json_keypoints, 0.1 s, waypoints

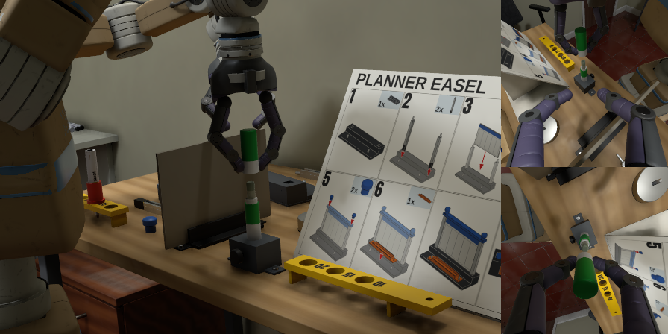R 357 -69 159, 1 0 -100, 100 -7 1, 15, tips 0 -16 145, 0 16 146. L 394 63 192, -24 -76 -60, -95 30 0, 34, tips 0 26 146, 0 -25 147. Base. Camera -18 -1131 416, 32 92 -23, 93 -35 -7
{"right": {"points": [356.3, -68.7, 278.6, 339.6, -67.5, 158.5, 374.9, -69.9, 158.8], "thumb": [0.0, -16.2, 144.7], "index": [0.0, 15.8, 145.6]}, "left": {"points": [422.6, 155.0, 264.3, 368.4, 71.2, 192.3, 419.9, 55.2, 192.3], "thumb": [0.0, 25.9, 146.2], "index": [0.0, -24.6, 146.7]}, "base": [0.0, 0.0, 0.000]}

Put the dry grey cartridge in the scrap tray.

{"right": {"points": [350.2, -111.8, 296.3, 340.0, -109.6, 176.3, 360.8, -114.2, 176.3], "thumb": [0.0, 17.6, 123.5], "index": [0.0, -31.6, 109.8]}, "left": {"points": [416.6, 138.1, 254.1, 362.2, 53.5, 183.3, 413.8, 37.6, 183.2], "thumb": [0.0, 25.8, 146.3], "index": [0.0, -25.0, 146.8]}, "base": [0.2, 0.5, -0.001]}
